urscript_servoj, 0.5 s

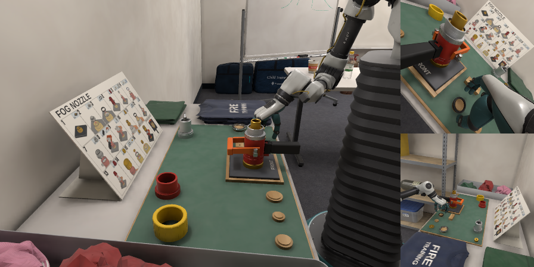R joints -11 16 108 -13 -72 53, 368 -375 58, 0 0 -100, 71 -70 0, 57, tips 15 11 124, 23 83 125, 6 83 126, -10 40 66, -22 39 60. Torso joints 447. Base. Camera 1227 -14 490, -72 -55 -42, -60 80 -2
servoj([-0.1933, 0.2785, 1.8818, -0.2308, -1.2631, 0.9188])
rq_move(103)
set_thumb([0.015, 0.011, 0.124])
set_index([0.023, 0.083, 0.125])
set_middle([0.006, 0.083, 0.126])
set_ring([-0.010, 0.040, 0.066])
set_little([-0.022, 0.039, 0.060])
set_torso([0.447])
set_base([0.000, 0.000, 0.0000])

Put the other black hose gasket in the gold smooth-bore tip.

servoj([-0.1954, 0.2686, 1.8441, -0.2429, -1.2240, 0.9260])
set_little([-0.021, 0.039, 0.060])
set_base([0.000, 0.000, -0.0001])
